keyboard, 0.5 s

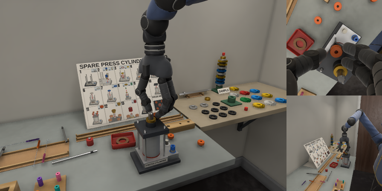R 32 263 553, 0 100 0, 77 0 -64, 28, tips 0 -25 176, 15 25 178, -15 25 178. Base. Camera 1234, -1 36 93, 100 2 0

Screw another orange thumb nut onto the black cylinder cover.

> a13 r9 w68 q13 thumb 0 -1 0
